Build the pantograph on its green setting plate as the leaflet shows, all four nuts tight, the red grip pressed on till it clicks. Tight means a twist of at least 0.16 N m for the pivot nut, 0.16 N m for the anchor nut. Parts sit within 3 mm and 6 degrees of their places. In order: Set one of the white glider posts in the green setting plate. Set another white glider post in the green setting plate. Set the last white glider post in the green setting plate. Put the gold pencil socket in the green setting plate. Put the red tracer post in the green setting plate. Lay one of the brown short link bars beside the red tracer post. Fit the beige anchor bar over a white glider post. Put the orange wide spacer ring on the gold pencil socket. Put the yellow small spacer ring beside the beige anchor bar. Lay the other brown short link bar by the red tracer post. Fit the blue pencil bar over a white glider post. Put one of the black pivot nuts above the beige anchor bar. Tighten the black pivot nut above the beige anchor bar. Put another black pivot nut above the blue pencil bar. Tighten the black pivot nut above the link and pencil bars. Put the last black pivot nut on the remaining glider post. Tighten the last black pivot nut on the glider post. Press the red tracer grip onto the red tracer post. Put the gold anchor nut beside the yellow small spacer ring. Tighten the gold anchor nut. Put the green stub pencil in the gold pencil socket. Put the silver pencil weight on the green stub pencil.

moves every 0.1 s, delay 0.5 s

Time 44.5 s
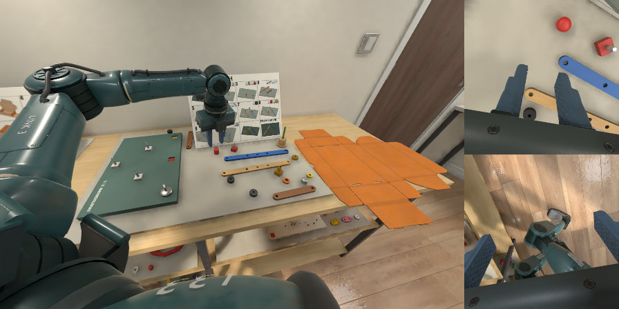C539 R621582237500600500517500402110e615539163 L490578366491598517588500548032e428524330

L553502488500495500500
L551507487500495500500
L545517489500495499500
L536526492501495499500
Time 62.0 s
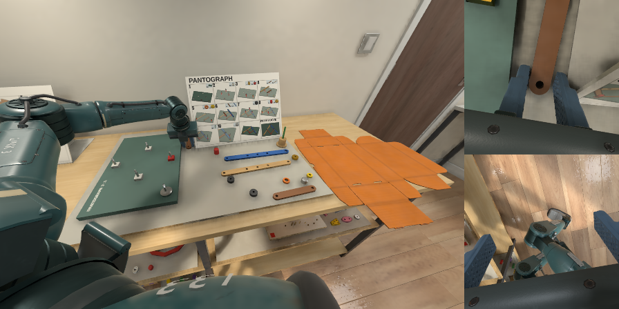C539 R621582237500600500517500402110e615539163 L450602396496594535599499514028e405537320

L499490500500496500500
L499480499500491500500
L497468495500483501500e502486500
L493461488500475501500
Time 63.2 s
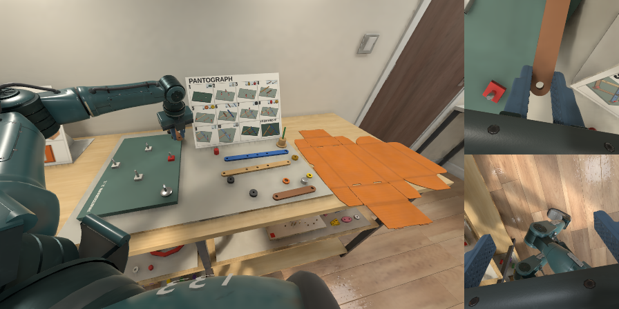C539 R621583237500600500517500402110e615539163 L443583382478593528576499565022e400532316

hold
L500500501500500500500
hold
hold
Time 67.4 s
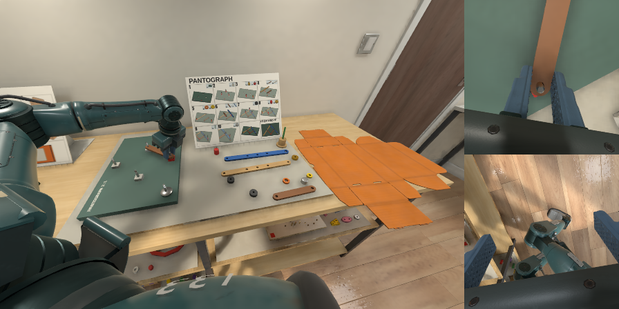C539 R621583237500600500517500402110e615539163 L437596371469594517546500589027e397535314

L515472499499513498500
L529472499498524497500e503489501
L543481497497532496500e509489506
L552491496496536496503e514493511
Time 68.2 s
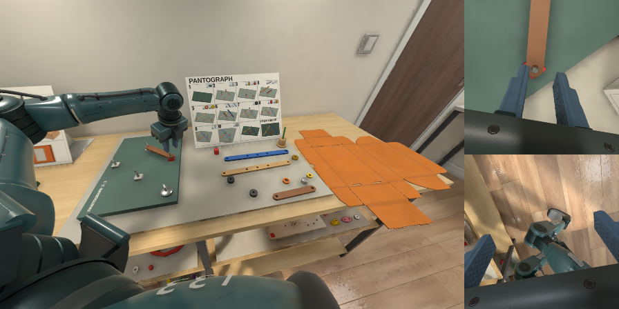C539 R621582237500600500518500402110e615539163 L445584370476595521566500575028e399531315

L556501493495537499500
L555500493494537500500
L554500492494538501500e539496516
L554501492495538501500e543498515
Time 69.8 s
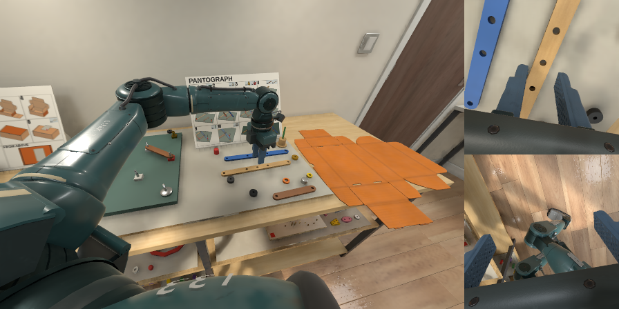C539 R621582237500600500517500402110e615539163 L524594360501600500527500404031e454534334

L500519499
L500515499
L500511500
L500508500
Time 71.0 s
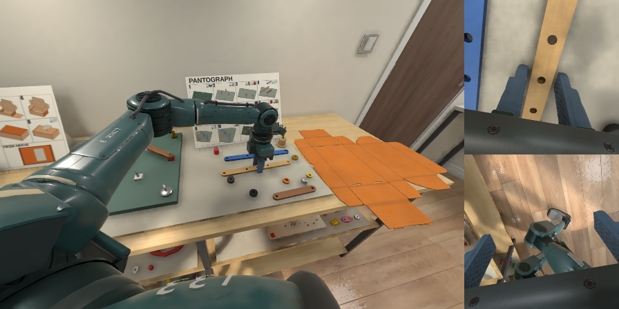C539 R621582237500600500517500402110e615539163 L524603360500600500524500403030e454538335

L492482499500503499500
L477480497501506500500
L461484494500508500500
L451489493500509500500
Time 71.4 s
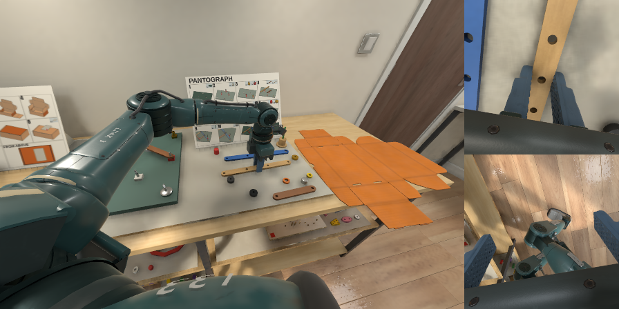C539 R621582237500600500517500402110e615539163 L524603360500600500524500403022e454538335

L448493492500509500500
L447495492500510501500e451495488
L447495492499510501500
L447495492499510501500
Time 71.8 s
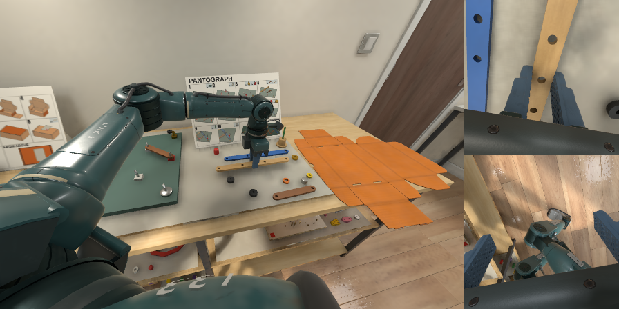C539 R620583237500600500517500402110e615539163 L515596358501600501516501401022e444534334

L446495492500510501500
L447495492500509500500
L447495492500509500500
L447495492499510501500
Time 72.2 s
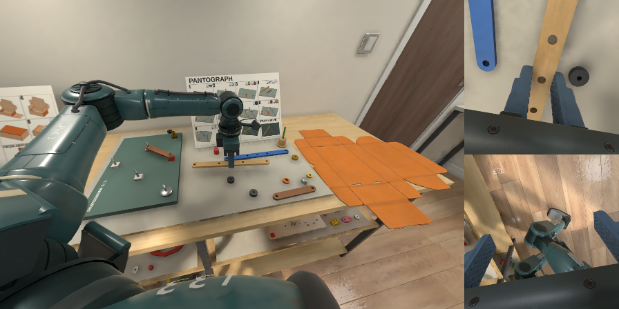C539 R621582237500600500517500402110e615539163 L494593355501600501502501400022e422532329

L447494492500510501500
L448495492500509500500
L447495492500509500500
L447495492500510501500
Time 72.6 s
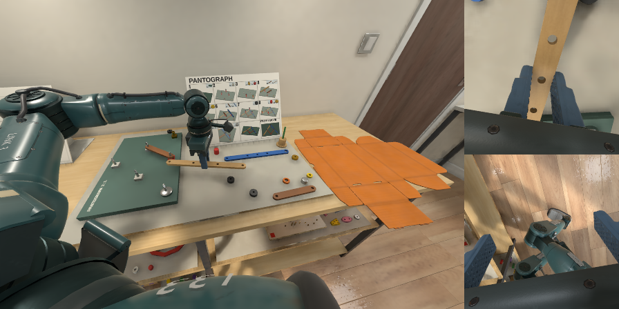C539 R621582237500600500517500402110e615539163 L471591352501600502489502401022e403534319

L448495492500510501500
L450495492500509501500
L453495493500509500500
L461496494500510500500
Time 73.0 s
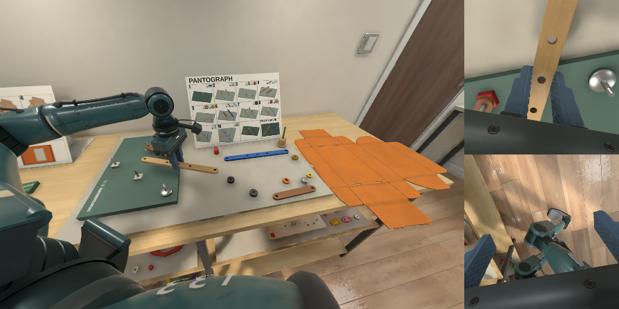C539 R621582237500600500517500402110e615539163 L449589348501600501475502403022e387538303

L470498495499509500500
L484499498500506501500
L494500499500502501500
L500500500
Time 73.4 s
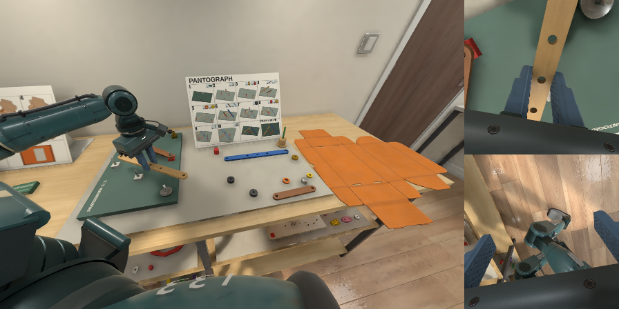C539 R621582237500600500517500402110e615539163 L427587345501600502462502408022e378542288

Le501504500
hold
hold
hold
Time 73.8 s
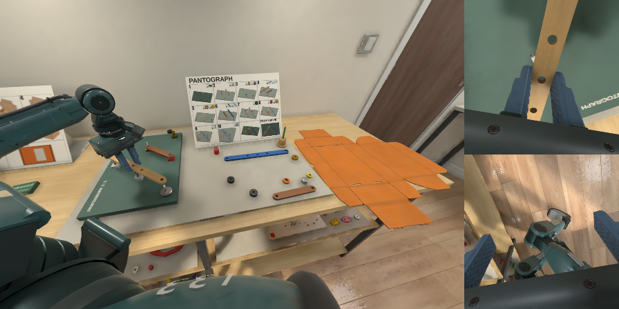C539 R621582237500600500517500402110e615539163 L419587343501600501453501412022e376543282

L500503500
L501507500
L500508500
L499507500
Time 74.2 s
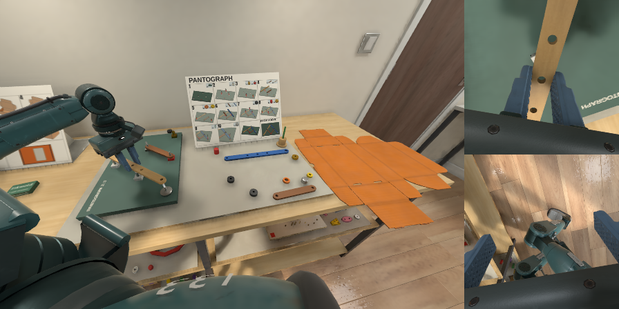C539 R621582237500600500517500402110e615539163 L419586343500600501453501411022e376544282

L499506500
L500506500
L501505500
L500505500
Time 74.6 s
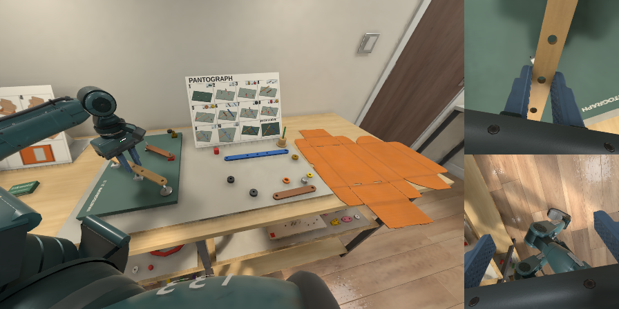C539 R621582237500600500517500402110e615539163 L419588343500600501453501411022e376544282

L500504500
L500503500500499500500
L501502499
L501502499
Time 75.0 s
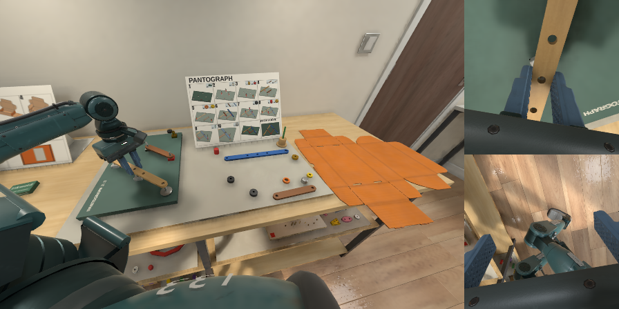C539 R621582237500600500517500402110e615539163 L419591343500600501454501411022e376544282

L499502499500501500500
L497502500500502500500
L499502501
L502502501
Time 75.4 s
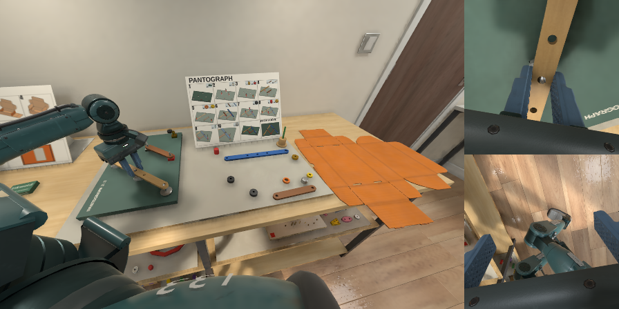C539 R621582237500600500517500402110e615539163 L419592343500600501454501411022e376544282

L501502500500499500500
L499502499
hold
L500502501
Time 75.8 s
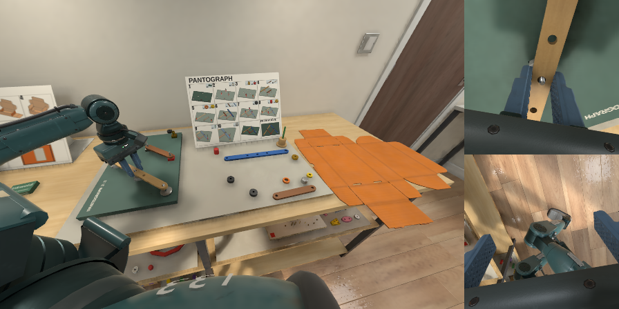C539 R621582237500600500517500402110e615539163 L419593343501600501453501412022e376544281

hold
hold
hold
hold
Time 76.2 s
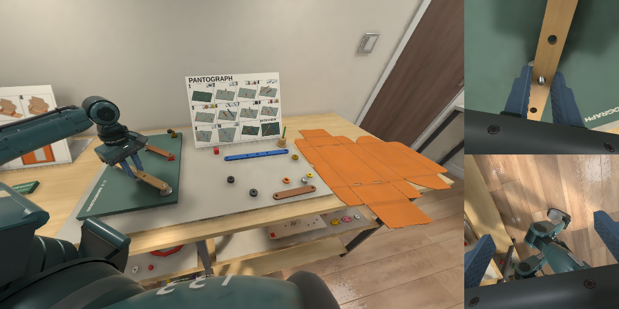C539 R621582237500600500517500402110e615539163 L419593343501600501454501411022e376544281

L500502500
L500505500499500500500
L500507500
L500507500499500500500
L500504500
L501502500
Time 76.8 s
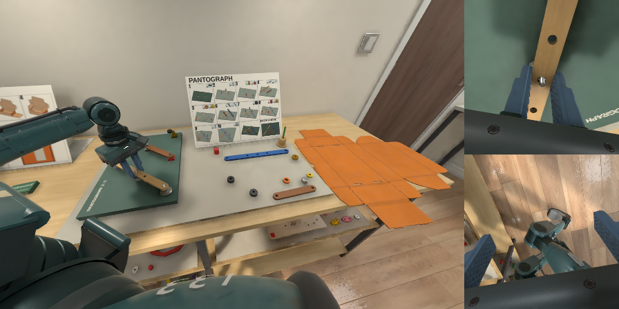C539 R621582237500600500517500402110e615539163 L419594343501600501454501411022e376544281

hold
hold
L500501500499500499515
L500501500499500499509
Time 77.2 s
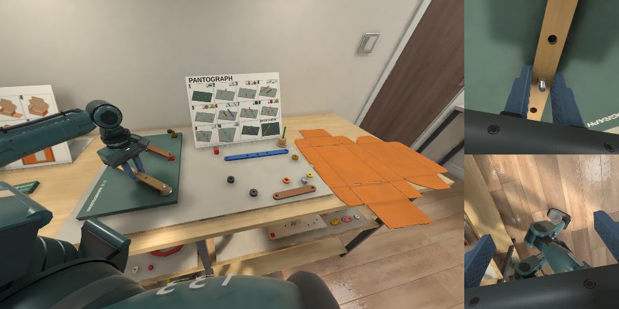C539 R621582237500600500517500402110e615539163 L419596344500600500453500411022e376544282

hold
hold
hold
hold
hold
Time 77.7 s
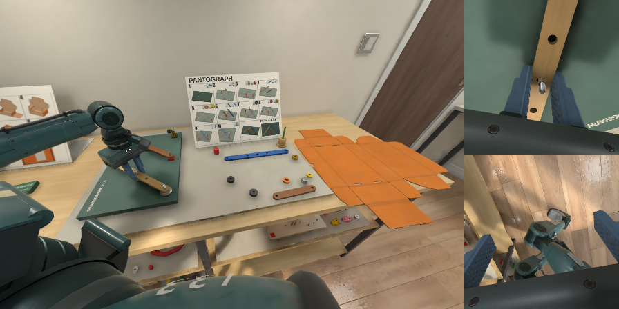C539 R621582237500600500517500402110e615539163 L419597344500600500454500411022e376544282

L500500500500500499500
L500498500
L500488500
L502476500500499500500
L509465500500495500500
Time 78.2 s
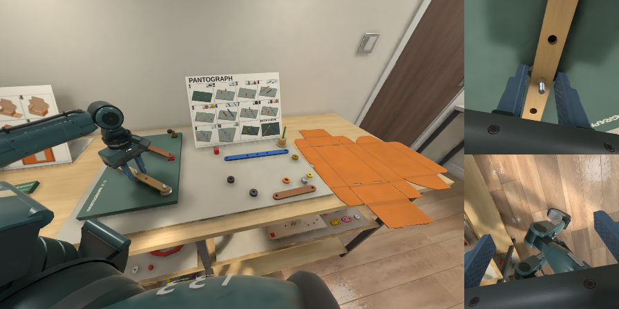C539 R621582237500600500517500402110e615539163 L419597344500600499454500411031e376544282

L519460500499491499500
L534468500499489498500
L547482499499488498500
L554493499499487498500
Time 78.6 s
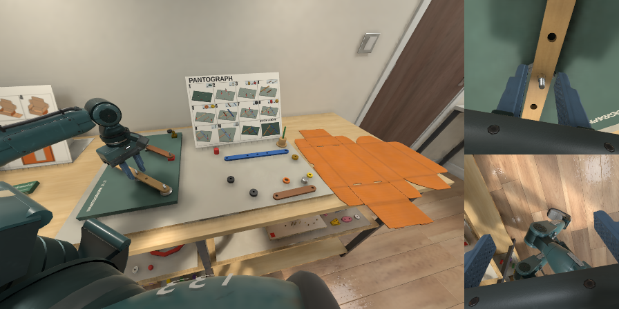C539 R621582237500600500517500402110e615539163 L420592343501600500454500411031e376544282

L556498500499487498500e520485532
L555500500499487498500
L555499500500487498500
L556501499500487498500
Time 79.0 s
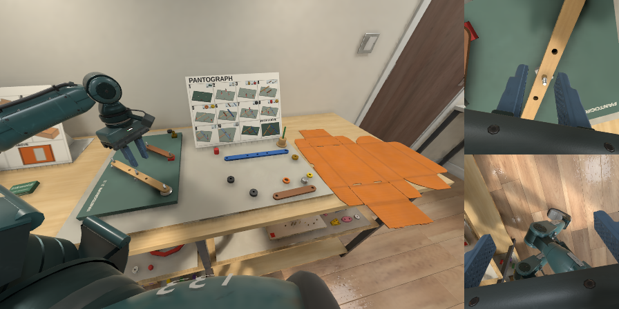C539 R621582237500600500517500402110e615539163 L433579343503600499468501405031e380541291

L556500499500487498500
L556500499500487498500e535487531
L556500500500486497500e539486529
L555500500500486497500e540487526
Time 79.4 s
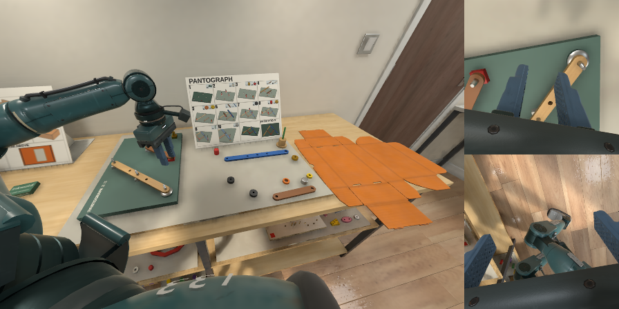C539 R621583237500600500517500402110e615539163 L456579343506600499486500401031e389536306

L555500500500487498500
L555500500501487498500
L556500500501487498500
L555500500501487498500
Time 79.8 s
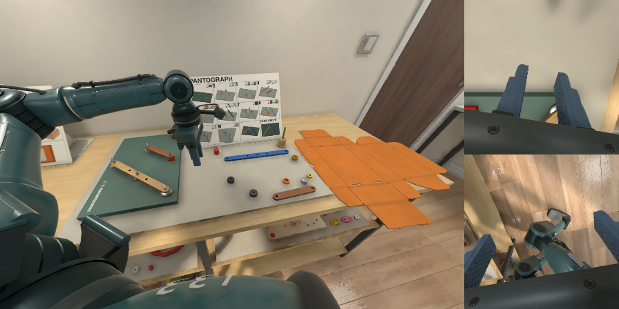C539 R621583237500600500517500402110e615539163 L480579343508600501505500400031e404530319

L555500500501487497500e550493512
L555499501501487497500e550492508
L555500501501487498500e551494505
L555503500501487498500e552498502
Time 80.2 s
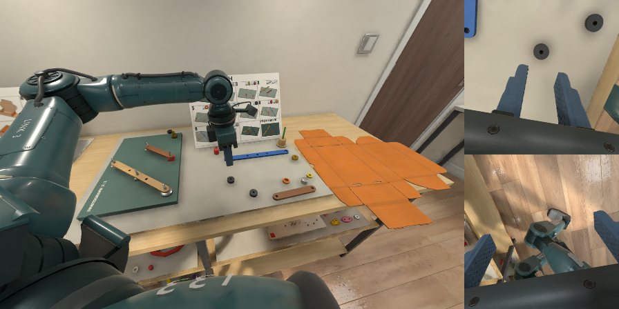C539 R621583237500600500517500402110e615539163 L503579343511599503524500403031e423526329

L553509500501487498500e550502499
L545520501501487498500
L534530502501487498500
L520533502502487498500
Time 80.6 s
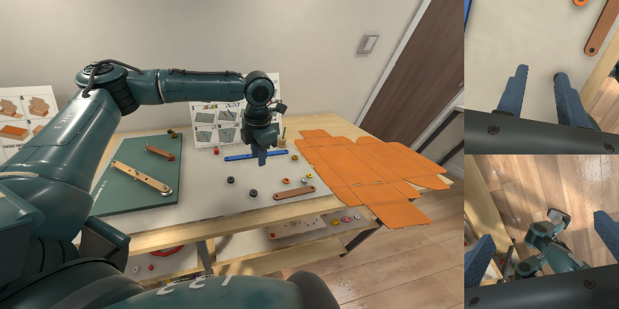C539 R621583237500600500517500402110e615539163 L527579343513599506542500409031e445524333

L509529502502488498500
L502517501501493499500
L500506500
hold
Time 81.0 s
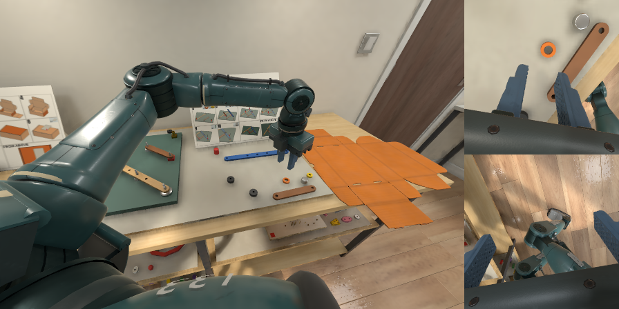C539 R620582237500600500517500402110e615539163 L546586343513599509559500419031e464527332

hold
hold
hold
L500508501
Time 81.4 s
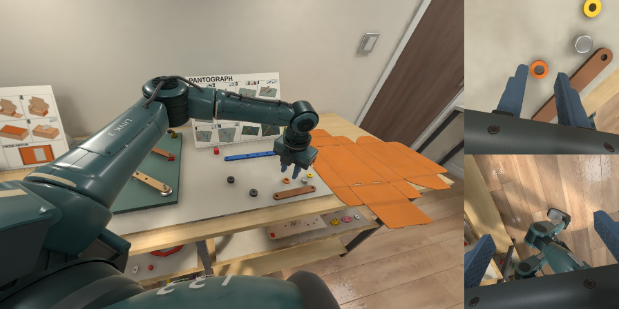C539 R621582237500600500518500402110e615539163 L548594343513598512567500426031e467530332

L500516501
L500519501e502505500
L499516500e502503500
L499511500e499506501
L499508500e498506501
Le501501500
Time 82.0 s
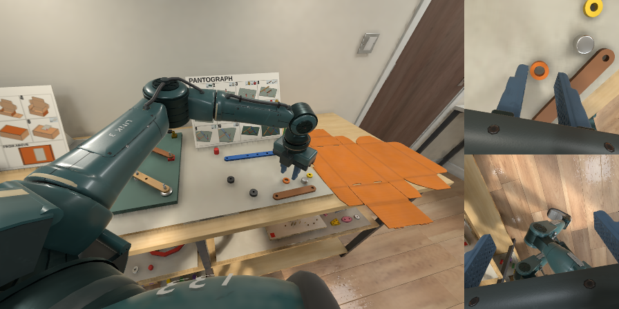C539 R621582237500600500517500402110e615539163 L548597344514598512567500426031e467532332

hold
hold
hold
L500500500500499500482
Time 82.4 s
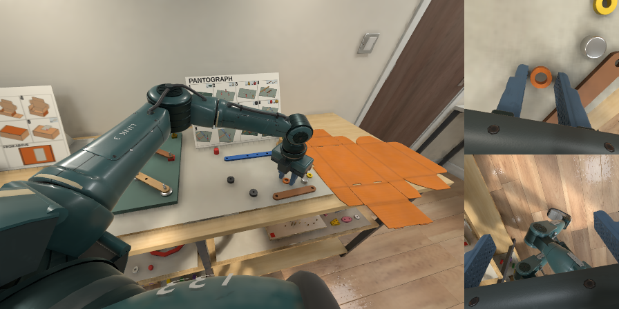C539 R621583237500600500517500402110e615539163 L548602344514598512567500426031e467534333

hold
hold
hold
L499494501
L498484501500498500500
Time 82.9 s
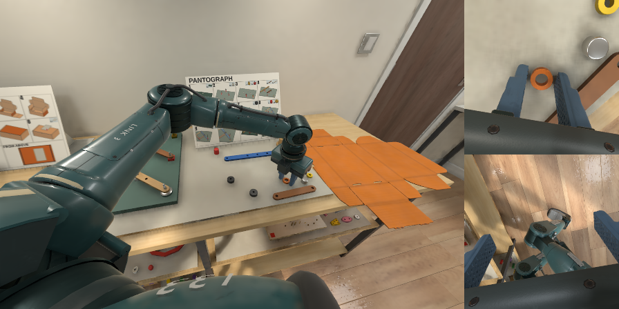C539 R621582237500600500517500402110e615539163 L548602344513598512567500426029e467534332

L487478505500494500500
L470480509500491500500
L456486515500490500500
L448493517500489500500e453491502
